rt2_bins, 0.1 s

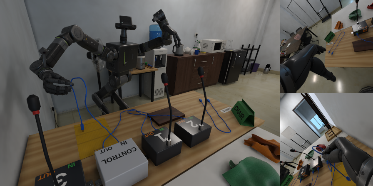R 379 -743 1061, 82 51 -26, 53 -85 0, 0, tips 15 40 125, 22 49 125, 4 52 126, -12 47 121, -28 49 110. L 503 -24 1174, 0 0 -100, -100 0 0, 96, tips 15 12 123, 21 -106 124, 4 -106 125, -13 -107 122, -28 -104 102. Base. Camera 950 -1025 1269, -53 74 -40, 81 58 0

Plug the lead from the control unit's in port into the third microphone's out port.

0 128 128 128 128 128 128 255 128 128 128 128 128 128 128 128 128 128 128 128 128 128 128 128 128 128 128 128 128 0 128 128 128 128 128 128 128 128 128 128 128 128 128 128 128 128 128 128
